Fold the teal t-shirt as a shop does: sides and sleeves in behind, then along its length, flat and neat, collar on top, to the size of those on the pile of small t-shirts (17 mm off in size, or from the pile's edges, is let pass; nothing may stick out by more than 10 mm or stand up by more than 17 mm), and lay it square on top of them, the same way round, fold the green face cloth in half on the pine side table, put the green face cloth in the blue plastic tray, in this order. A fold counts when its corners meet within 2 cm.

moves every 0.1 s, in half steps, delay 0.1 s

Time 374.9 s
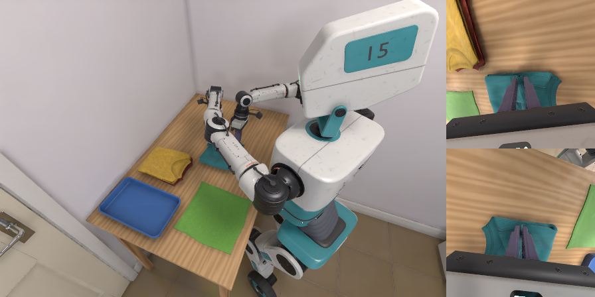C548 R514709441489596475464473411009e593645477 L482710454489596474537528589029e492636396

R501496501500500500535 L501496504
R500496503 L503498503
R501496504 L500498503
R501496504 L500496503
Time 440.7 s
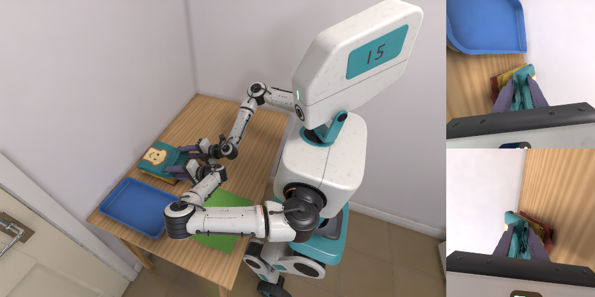C548 R446703429413538532535593487036e538643465 L435703399413537532465407513036e469643315

R499494501
hold
R500500500
hold
hold
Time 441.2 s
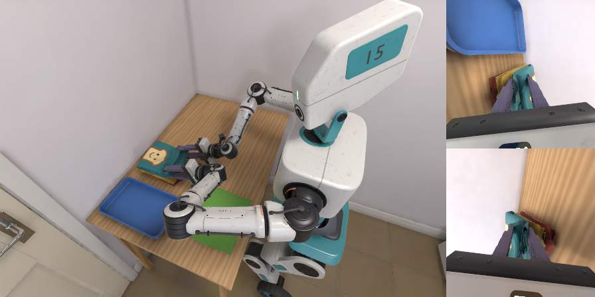C548 R445702430413538532535593487036e538643466 L434702399413537532465407513036e469643314

hold
R504500499 L504500499
R510500496 L509500497
R513498496 L513500496
R514498495 L514498495
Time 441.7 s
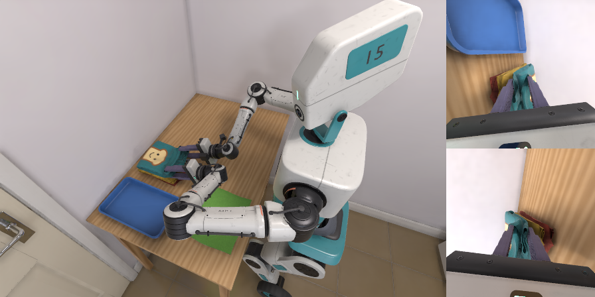C548 R447702429413538532535593487036e538643466 L435702398413537532465407513036e469643314

R516498493 L516498493
R517500495 L519498493
R519500493 L520498492e500496503
R521498493 L520498492
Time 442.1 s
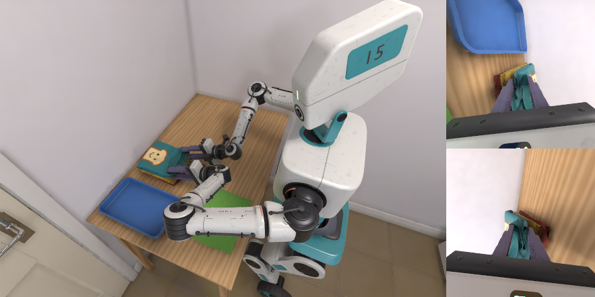C548 R450702428413538532535593487036e538643467 L439701397413537532465407513036e469643314

R524496491 L524496491
R529494489 L529496489
R533490488e500496500 L533490488
R534488487e499494499 L536488488
